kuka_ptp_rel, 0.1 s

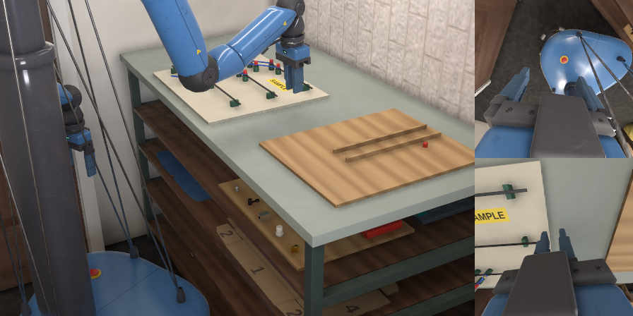R joints 12 14 100 0 -111 8, 513 -309 846, 7 -2 -100, -35 -94 -1, 22. L joints 0 -37 99 0 -61 0, 150 216 596, 0 0 -100, 0 -100 0, 94. Torso joints 651. Base. Camera -894 -1244 1508, 69 56 -46, 62 -79 -4

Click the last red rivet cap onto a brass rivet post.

R: PTP_REL {A1 3.85, A2 0.96, A3 -1.41, A4 0.44, A5 0.86, A6 -3.24}
L: PTP_REL {A1 -0.07, A2 -0.01, A3 0.02, A4 -0.01, A5 0.00, A6 0.08}
